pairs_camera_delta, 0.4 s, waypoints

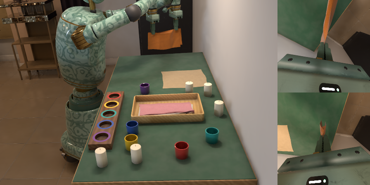R 93 -394 1889, 6 90 43, -33 -39 86, 2. L 250 -431 1934, 8 89 44, -31 -40 86, 2. Base. Camera 1467, -8 -90 -44

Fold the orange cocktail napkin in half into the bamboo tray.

R: position x=-22 y=-29 z=+29 rotation rx=+0.8 ry=+11.1 rz=+5.2 grip=-1 | L: position x=-13 y=-13 z=-2 rotation rx=+0.9 ry=+11.0 rz=+5.4 grip=+1 | base forward=+0 left=+0 turn_left=+0.0
